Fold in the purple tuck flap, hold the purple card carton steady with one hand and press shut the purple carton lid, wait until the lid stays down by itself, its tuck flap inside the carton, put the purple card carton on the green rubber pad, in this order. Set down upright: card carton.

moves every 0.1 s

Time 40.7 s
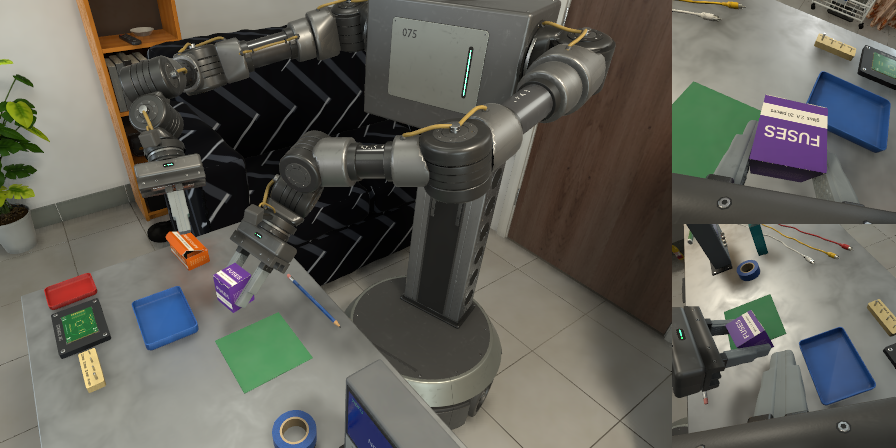C535 R435618408530565430408500461000e422581518 L455641391447564445428500570046e546578399

L528501462501507500500
L524511467501506500500
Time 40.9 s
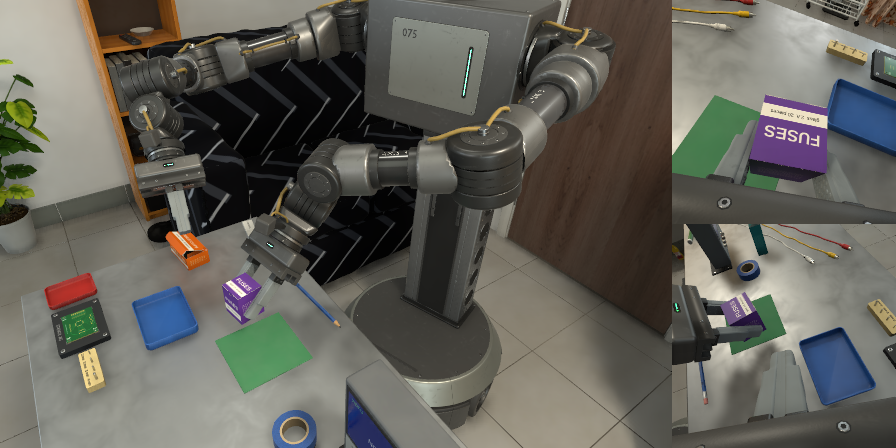C535 R435618408530565430408500461000e422581518 L461641384444565448432500573046e554576391

R500500500 L519517474500504500500
L513521483500503500500
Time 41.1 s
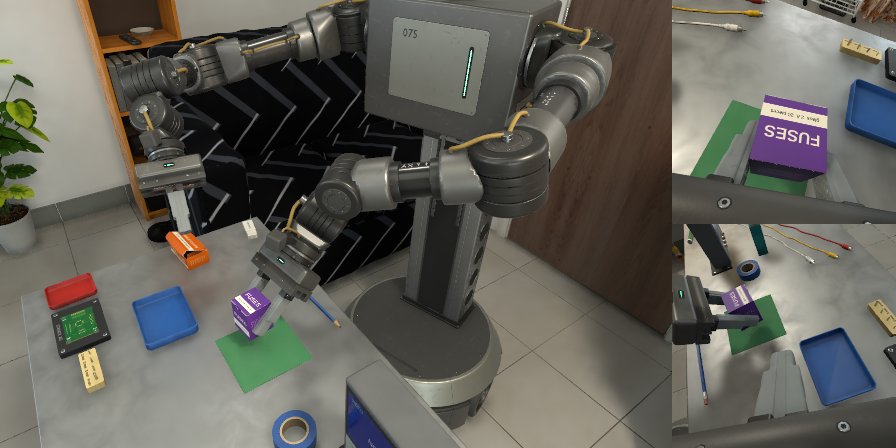C535 R436618408530565430408500461000e422581518 L464643379443565449434500575046e560577387

L508521491
L504517495
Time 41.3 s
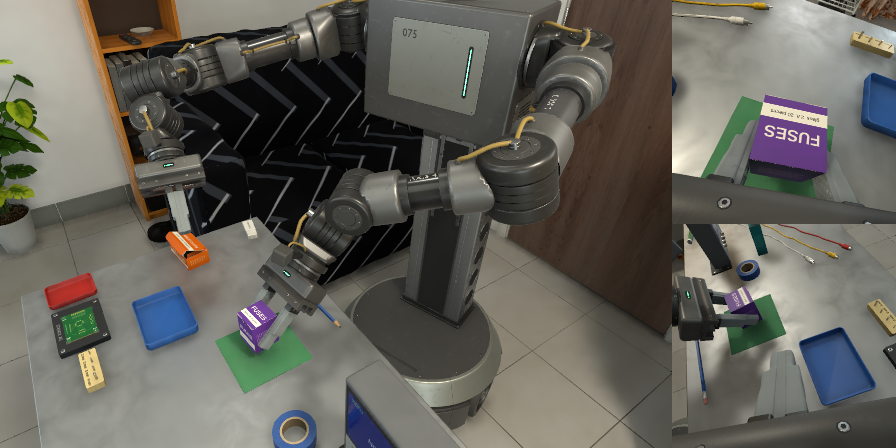C535 R435618408530565430408500461000e422581518 L467648376442565450435500576046e563578386

L502512498
L500507499
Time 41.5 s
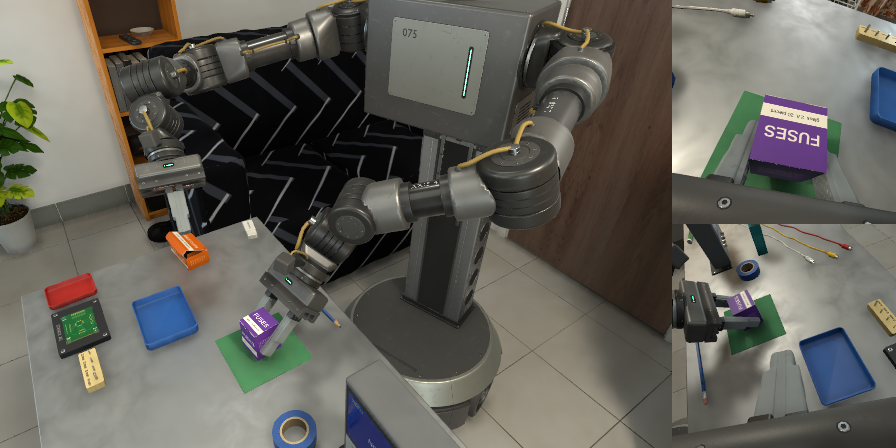C535 R435618408530565430408500461000e422581518 L467651375442565451435500576046e563580386

hold
hold
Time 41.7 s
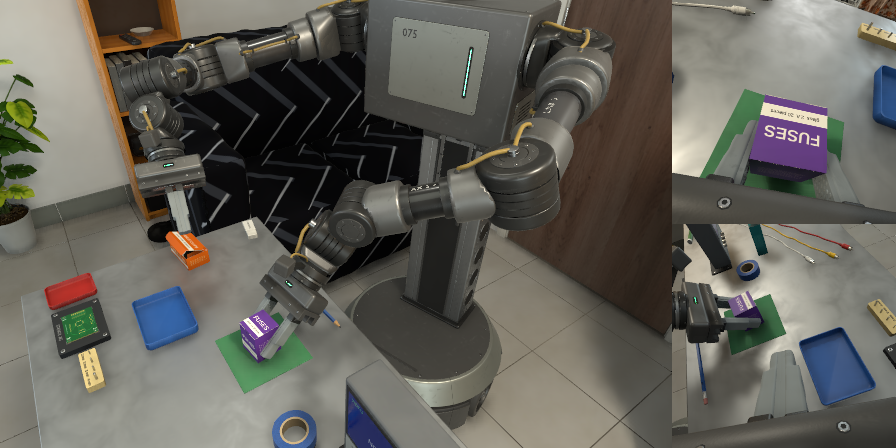C535 R435618408530565430408500461000e422581518 L467652375442565451435500576046e563580386

hold
L500501501
L500503501
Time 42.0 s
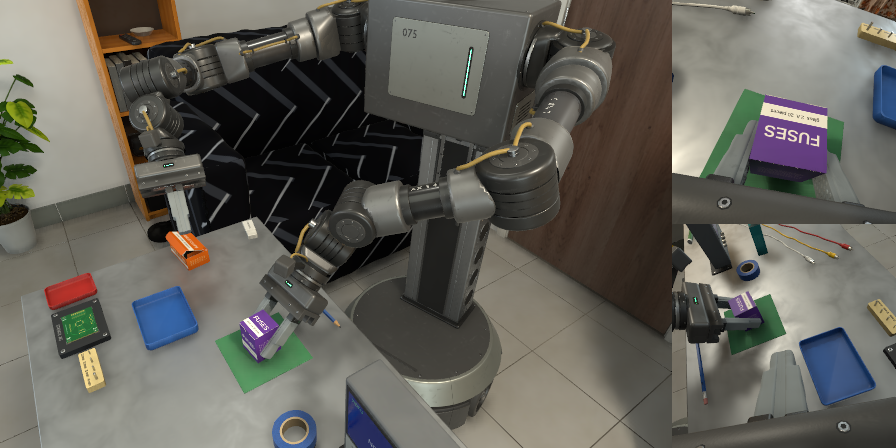C535 R435618408530565430408500461000e422581518 L467652375442565451435500576046e563580386

L500504500
L500504500
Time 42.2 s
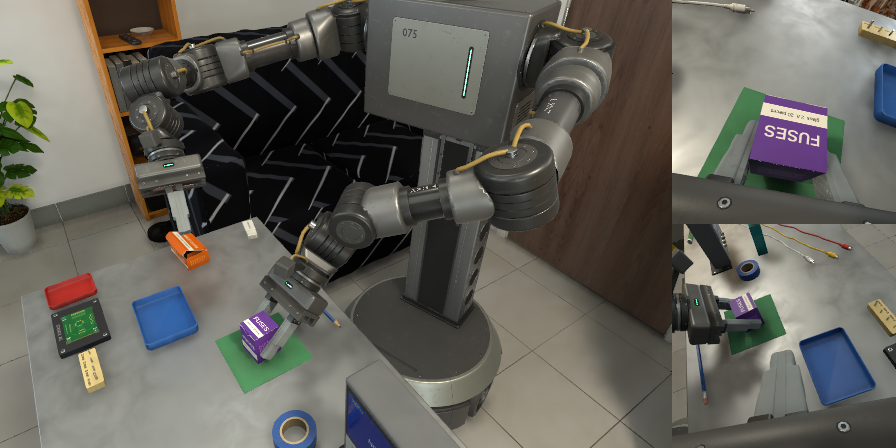C535 R435618408530565430408500461000e422581518 L467653375442565450435500576046e563581386

hold
L501502501
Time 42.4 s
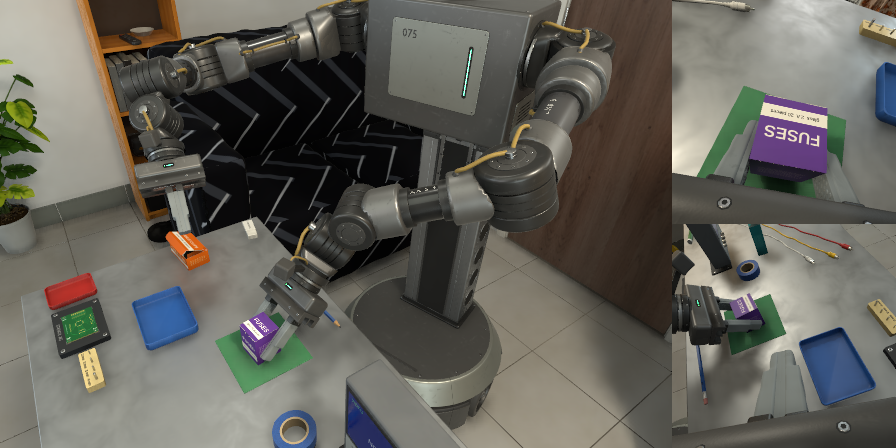C535 R435618408530565430408500461000e422581518 L467653375442565450435500576046e563581386

hold
hold
L501501500500500500526
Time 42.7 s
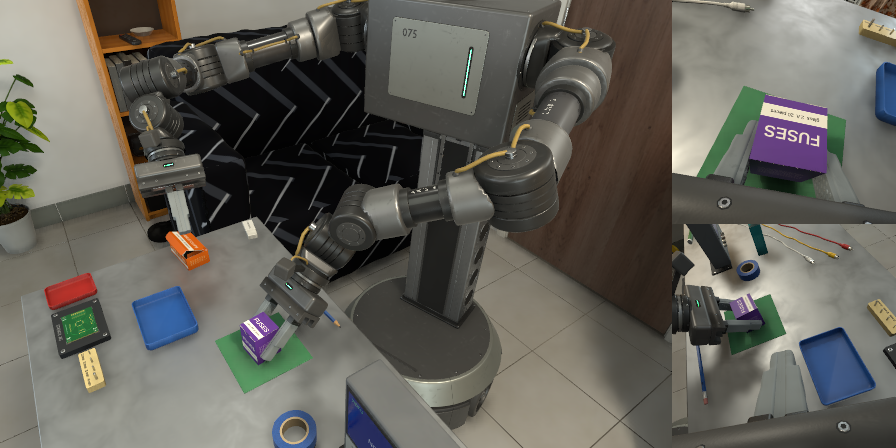C535 R435618408530565430408500461000e422581518 L467653375442565450435500576046e563581386

hold
hold
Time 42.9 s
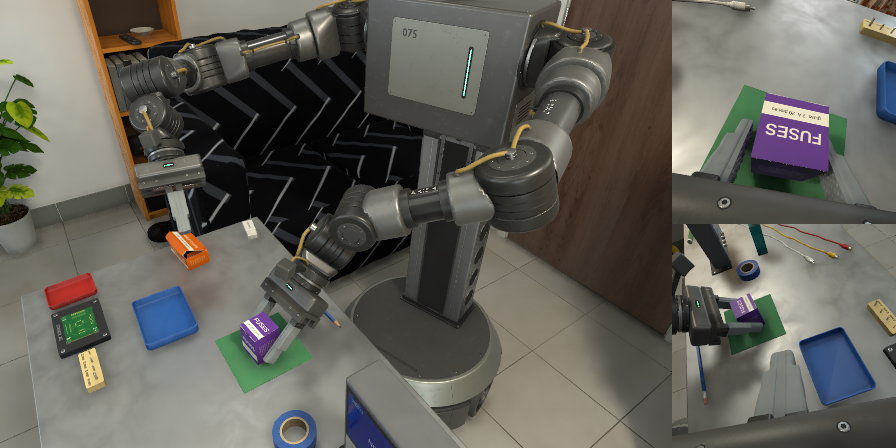C535 R435618408530565430408500461000e422581518 L467654375442565450435500576066e563581386

hold
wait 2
L500498500
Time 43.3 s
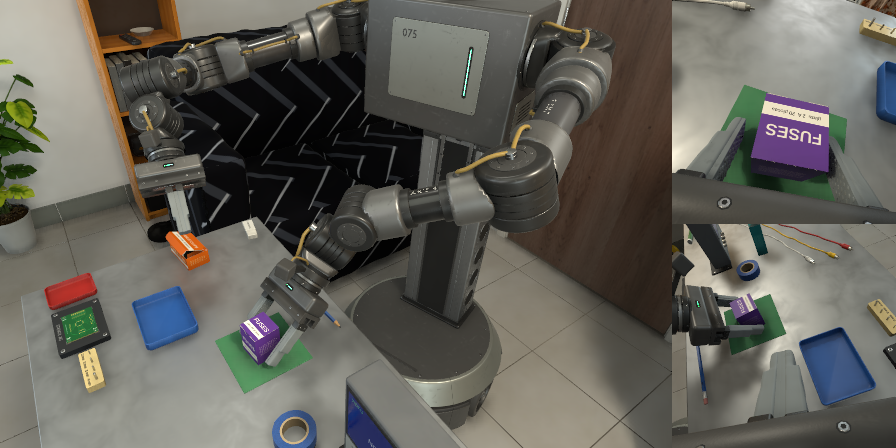C535 R435618408530565430408500461000e422581518 L467654375442565450435500576072e563581386

L501496501
L502492502
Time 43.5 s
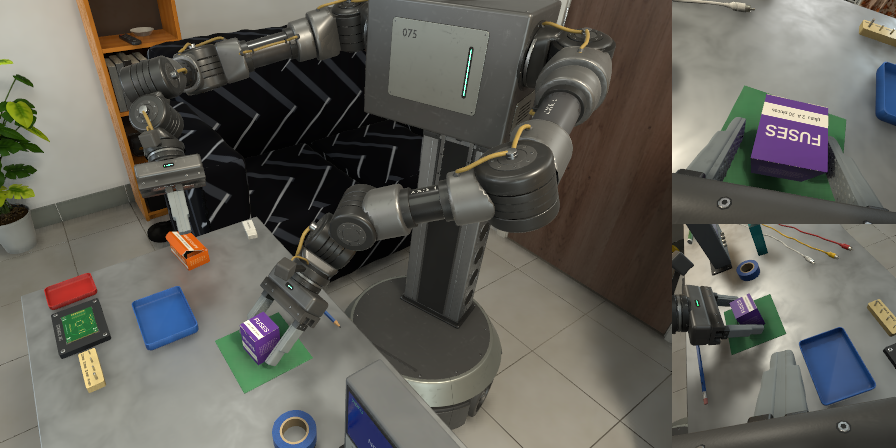C535 R435618408530565430408500461000e422581518 L467653375442565450435500576072e563581386

L504487504
L506480505
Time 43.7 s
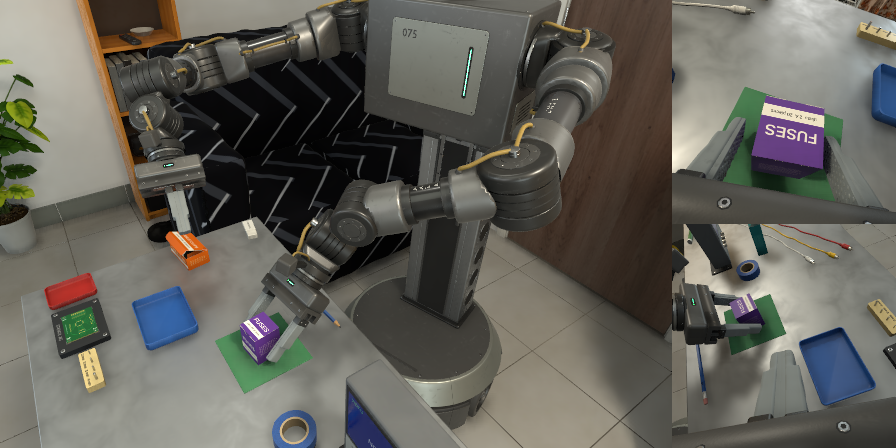C535 R435618408530565430408500461000e422581518 L468651376442565450435500576072e564580386

L508474507e504485495
L510469508e504480494
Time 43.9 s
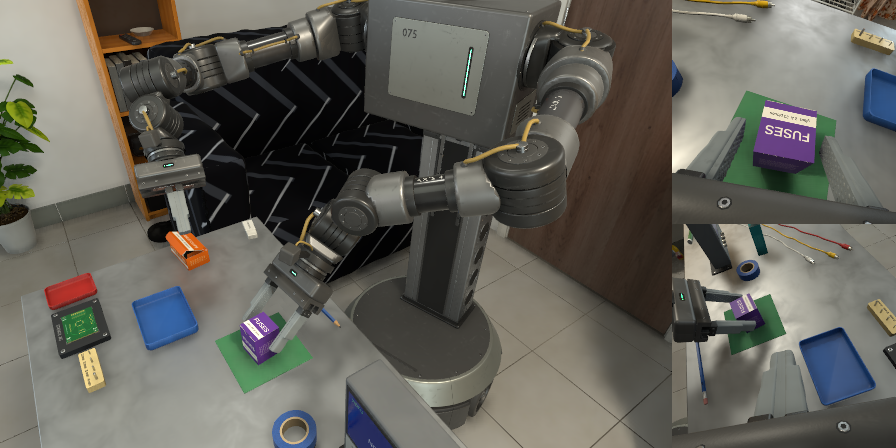C535 R435618408530565430408500461000e422581518 L469646377442564450435500576072e565577384

L511466509
L511466509
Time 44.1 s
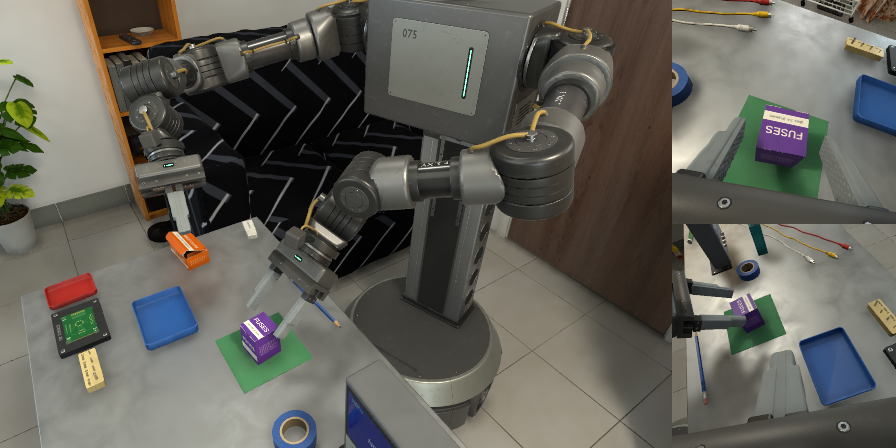C535 R435618408530565430408500461000e422581518 L471641379442564450435500576072e566573383

L510470508
L508476506
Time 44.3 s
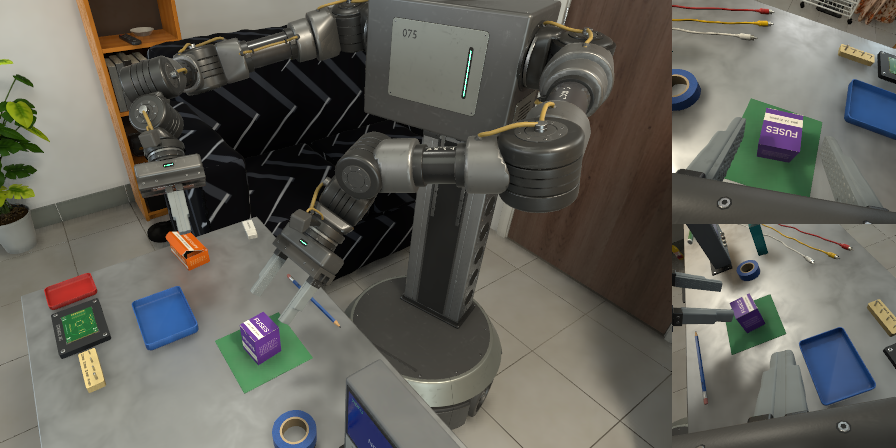C535 R435618408530565430408500461000e422581518 L474633381442564450435500576072e566570382

L505483504
L503490503
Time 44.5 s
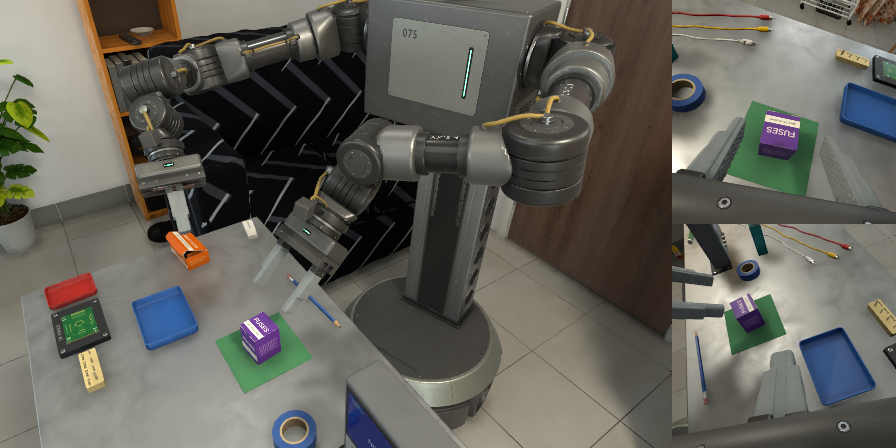C535 R435618408530565430408500461000e422581518 L475629382442564450435500576072e567568382

hold
hold
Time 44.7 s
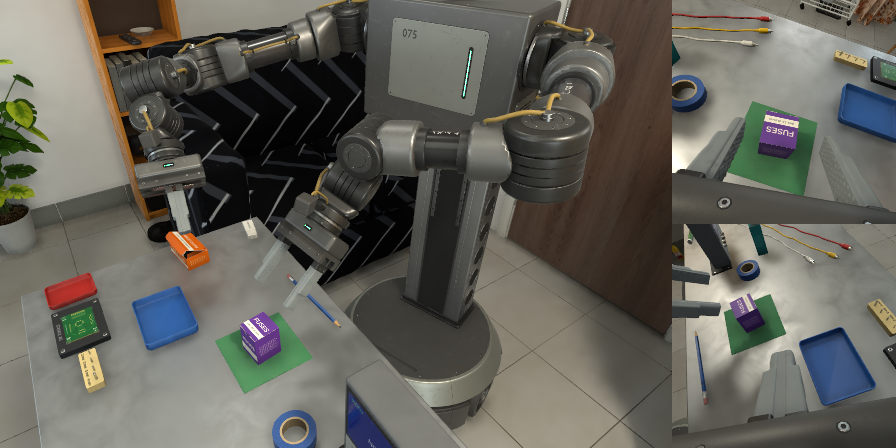C535 R435618408530565430408500461000e422581518 L475628382442564450435500576072e566567382

hold
hold
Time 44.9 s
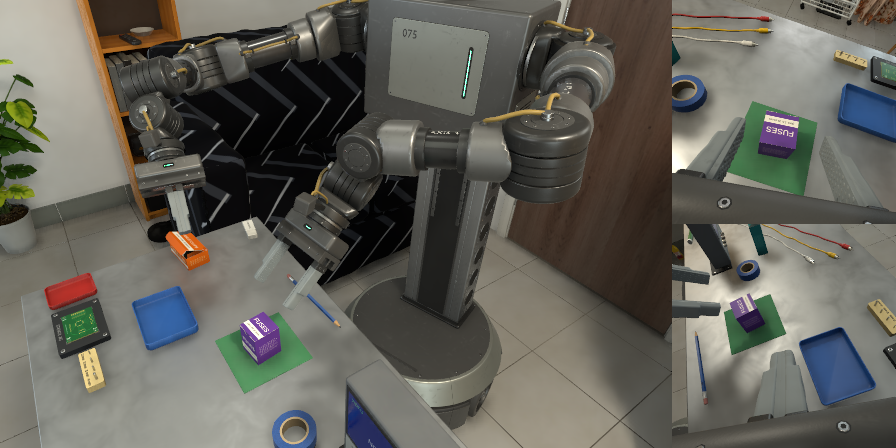C535 R435618408530565430408500461000e422581518 L475628382442565450435500576072e566567382

hold
hold
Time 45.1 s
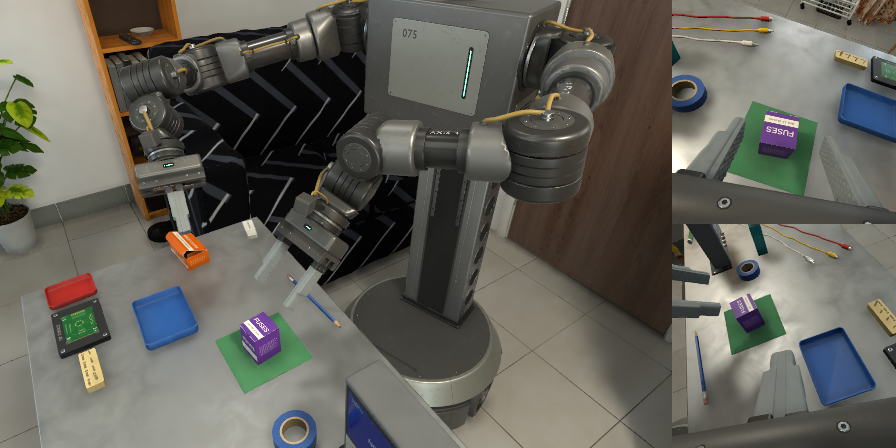C535 R435618408530565430408500461000e422581518 L475628382442565450435500576072e566567382

hold
hold
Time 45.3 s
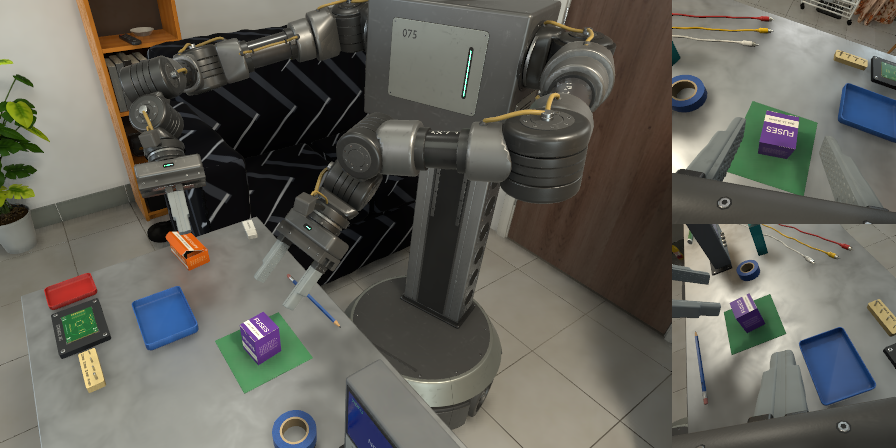C535 R435618408530565430408500461000e422581518 L475628382442565450435500576072e566567382

hold
hold
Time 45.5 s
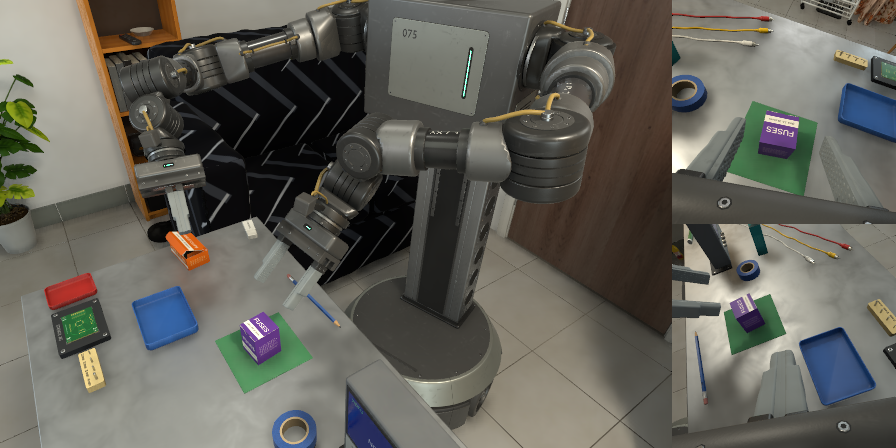C535 R435618408530565430408500461000e422581518 L475628382442565450435500576072e566567382

hold
hold
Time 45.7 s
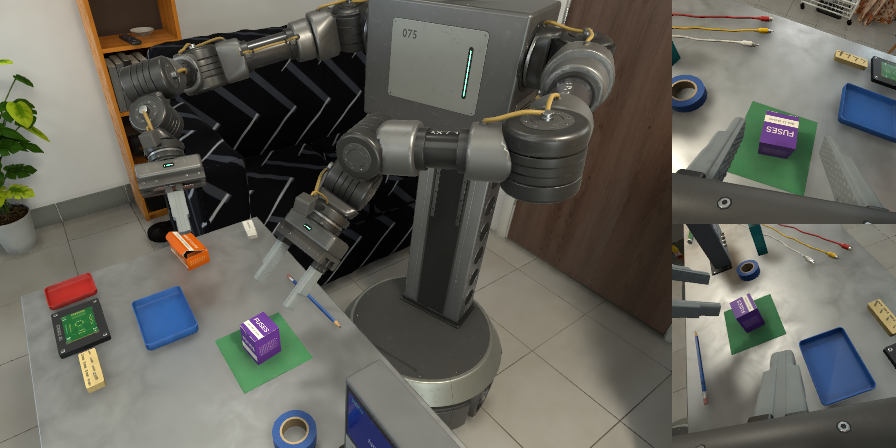C535 R435618408530565430408500461000e422581518 L475628382442565450435500576072e566567382

hold
hold
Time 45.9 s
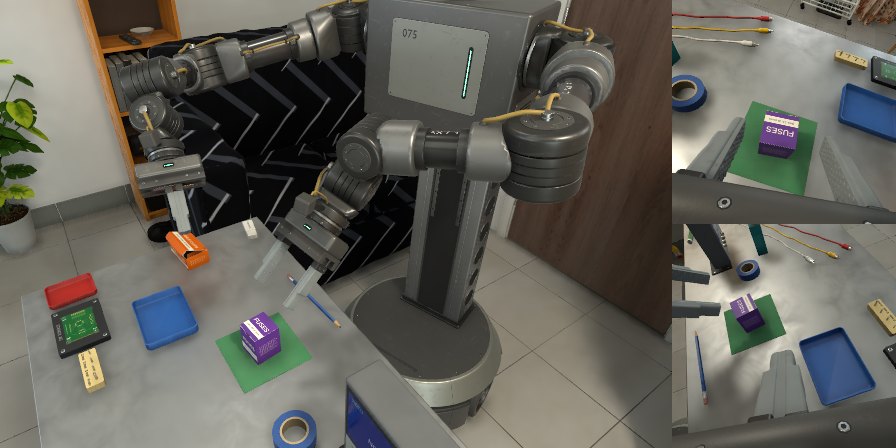C535 R435618408530565430408500461000e422581518 L475628382442565450435500576072e566567382

hold
hold
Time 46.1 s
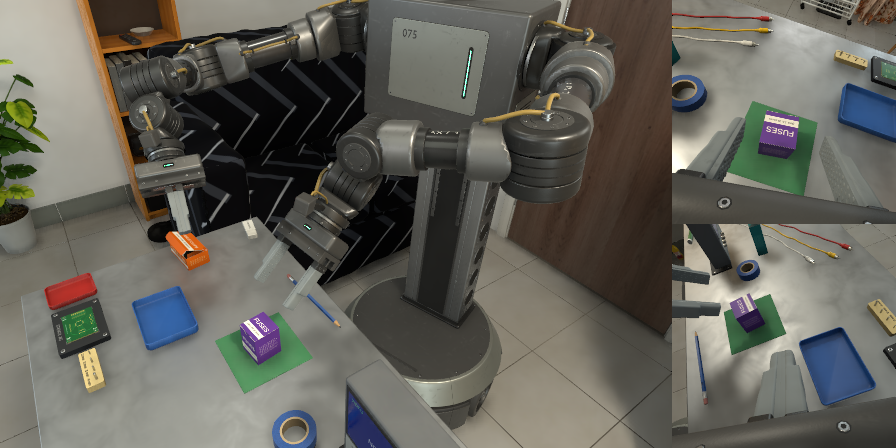C535 R435618408530565430408500461000e422581518 L475628382442565450435500576072e566567382

done
